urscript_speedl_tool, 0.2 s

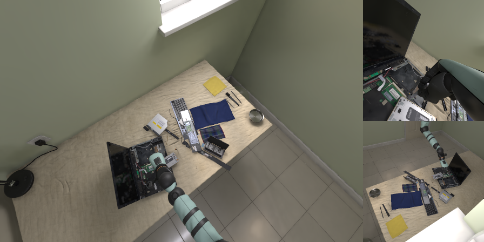R -156 892 102, -8 99 10, -55 -13 82, 0, tips 15 40 124, 21 53 126, 5 53 125, -12 43 55, -28 40 51. Base. Camera 1777, 0 93 38, 100 0 0

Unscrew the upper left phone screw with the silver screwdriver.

speedl(in_tool([0.002, 0.003, 0.001, 0.00, -0.16, 1.13]), a=5)
rq_move(255)
set_thumb([0.000, 0.000, 0.000])
set_index([0.000, 0.000, 0.000])
set_middle([0.000, 0.000, 0.000])
set_ring([0.000, 0.000, 0.000])
set_little([0.000, 0.000, 0.000])
set_base([0.000, 0.000, 0.00])
